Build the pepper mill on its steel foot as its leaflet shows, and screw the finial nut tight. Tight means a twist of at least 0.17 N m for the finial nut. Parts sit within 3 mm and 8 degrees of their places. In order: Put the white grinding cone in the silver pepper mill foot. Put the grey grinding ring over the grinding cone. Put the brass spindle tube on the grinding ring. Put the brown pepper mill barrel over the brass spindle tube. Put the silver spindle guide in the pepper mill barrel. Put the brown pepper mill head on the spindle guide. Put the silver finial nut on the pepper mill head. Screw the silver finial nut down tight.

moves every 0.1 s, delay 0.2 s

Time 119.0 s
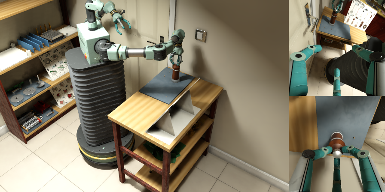C539 R564798711500600500432500574029t500477646i520511646m480511646e526738652 L462765790552559438496429429090t500553647i546474647m454474647e383773852

R499498499501428500500 L515508484486488513500
R499499499500428500500 L514509484486488513500
R499499499500429500500 L514511485486488513500
R499498499500429500500 L513512485486488514500
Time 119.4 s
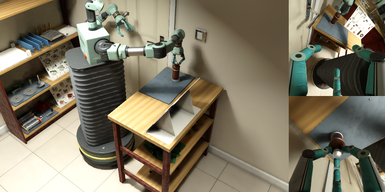C539 R564798711500600500400500500030t500477646i520511646m480512646e526735652 L467767784552557436517420442090t500553647i546474647m454474647e391778850

R499498499500429500500 L513514486486488514500
R499498499500429500500 L512515486486488514500
R499499499500429501500 L512517486487488514500
R499499499500429501500 L511519487487489514500
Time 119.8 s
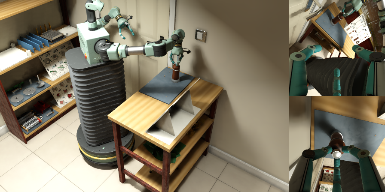C539 R564798711500600500433500426030t500477646i520511646m480512646e525732652 L472772780552555434537416460090t500553647i546474647m454474647e396784848

R499499499500428501500 L511520487487489514500
R499499499501428500500 L510520488488490513500e510523486
R498499499501428500500 L509518490490490511500e509521486
R499498499501429500500 L507515491492492509500
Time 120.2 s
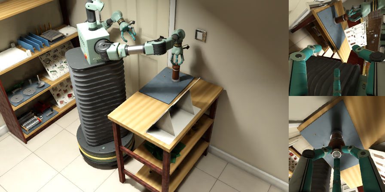C539 R564798711500600499509499400030t500477646i520511646m480512646e525729653 L476778775551553433555420478090t500553647i546474647m454474647e400791844

R499498499500429500500 L505511493495494507500
R499498499500429500500 L502506496497497504500
R499499500500431500500
R499499500500440500500
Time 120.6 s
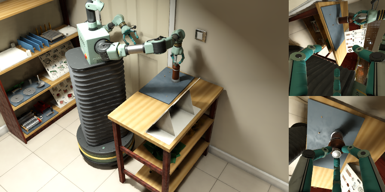C539 R564798711500600500580500439030t500477646i520511646m480512646e525727653 L479784772552553433565425491090t500553647i546474647m454474647e401796841

R499499500500453500500
R499498499500471500500 L499499499
hold
hold
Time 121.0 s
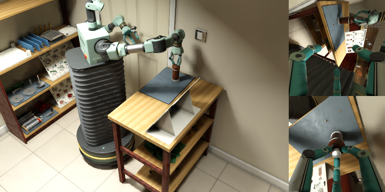C539 R564798711500600500600500505030t500477646i520511646m480512646e525726653 L479784772551553433566425491090t500553647i546474647m454474647e401796841

R499499499500499500500
hold
hold
R498499500t500504500i496498500m503498500 L500502498499499502500
L502506496497497504500
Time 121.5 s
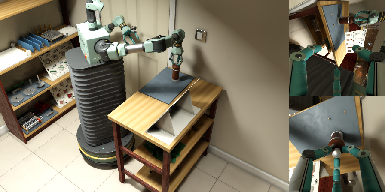C539 R564798711500600500600500509030t500477646i520511646m480512646e525726653 L479784772551553433566425491090t500553647i546474647m454474647e401796841

R498499500500501500500t500504500i496498500 L505512494495495506500
Rt500504500i496498500m503498500 L507517492493493508500
R499499500500502500500t500499500i496498500m503498500 L510524490491491511500
R499499500500502500500i500500499m503498501 L513529487490489514500
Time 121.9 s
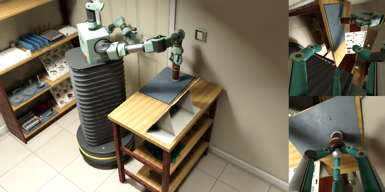C539 R564798711500600500600500508022t500481647i517510647m483510646e525726654 L481789770551553432572430500090t500553647i546474647m454474647e402799838

R499499499500504500500t500504498i495497497m504498498 L515534485489488515500
R498499499500509500500t500512495i486492492m513493493 L518536483489487515500
R498499499500524500500t500515494i482490490m517491490 L520537482490487515500
R498499499500541500500 L523536481492488514500
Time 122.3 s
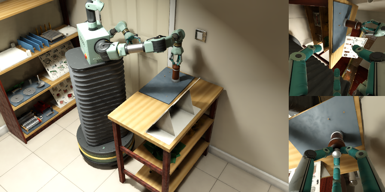C539 R564798711500600500600500501019t500482646i516508646m485509646e525726654 L486800765551553433581445519090t500553647i546474647m454474647e403807832

R499499499500556500500m515490491 L526534479494489513500
R499499499500565499500 L529531478496489511500
R499499499500569499500 L532526477497490509500
R499499500500571499500t500514493i480490489m517489489 L535522476499491508500
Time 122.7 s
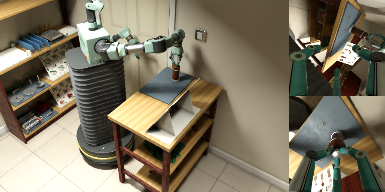C539 R564798711500600500581500442019t500483646i515509646m485509646e525728653 L495812758552556435585459533090t500553647i546474647m454474647e409814823

R499499499500572500500t500516492i478488487m519488488 L537517475500493507500
R499499499500572500500t500518491i476487485m521487486 L539512474501494506500
R499499499500572500500m522487486 L540507474502495504500e544501472
R498499500500571500500 L541503474503495503500e545497472
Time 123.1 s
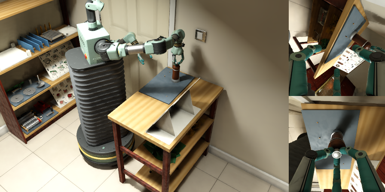C539 R564798711500600500522500402018t500483646i514509646m485508646e525729653 L507818751552560439585466539090t500553647i546474647m454474647e421817813

R498499500500571500500 L541499474504496502500e545493473
R498499500500571500500 L541495475504497502500e546484480
R499499500499572500500e502512502 L541492475504497501500e547476487
R498499500499572500500 L540490476505498501500e547469493
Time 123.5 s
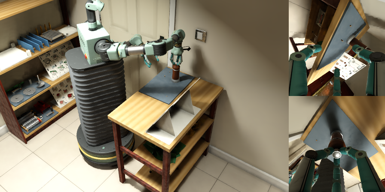C539 R564798711500600500443500418018t500483646i514509646m485508646e525732652 L521819742552564444585468542090t500553647i546474647m454474647e435815804

R498499500499572500500 L540489476505498500500e547464494
R498499500499571499500 L539487477505499500500e545464490
R499499500499571499500 L536487479504499500500e540466488
R499499500500571500500 L531487482504499500500e534469488
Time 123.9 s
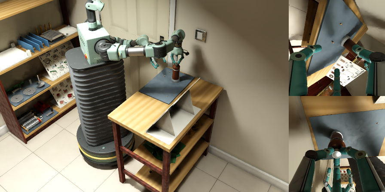C539 R564798711500600500400500497018t500483646i514509646m485508646e526735652 L536816733553568449584466542090t500553647i546474647m454474647e451804802

R499499500500572500500 L524489486e527473491
R498500500500572500500 L517490489503500499500e520479493
R498499500500572500500 L509494494e512487496
R498500500500571500500
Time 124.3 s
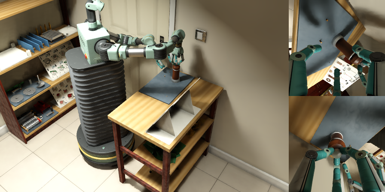C539 R564798711500600500423500564018t500483646i514509646m485509646e526738651 L544813728553569452584464541090t500553647i546474647m454474647e461795798

R499499500499571500500
R499500500499571500500
R499500500499572500500t500518490m522488486
R498500500500570500500
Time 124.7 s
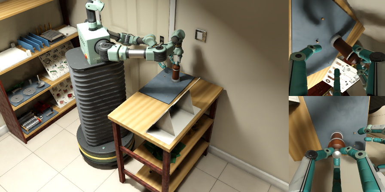C539 R564798711500600500495500600018t500483646i514509646m485509646e526742651 L545812727553570452584464541090t500553647i546474647m454474647e462793798

R498499500500560500500
R499499500500547499500
R499499500500529500500
hold
